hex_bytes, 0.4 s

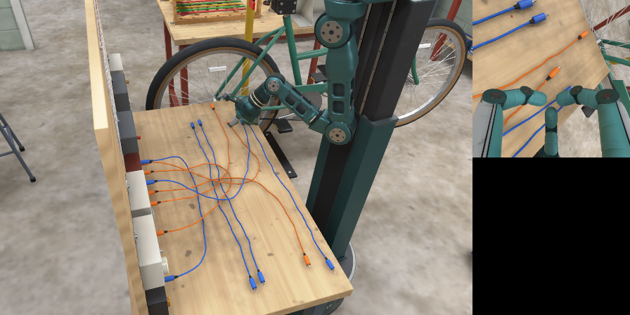R 50 877 1211, -27 82 50, 70 -19 69, 16, tips 0 -16 137, 14 8 137, -14 8 137. Base. Camera 938, 3 66 75, 100 -5 0

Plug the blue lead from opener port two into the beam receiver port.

70F9908CA6C871C838E40800800800800800800800800800800800800
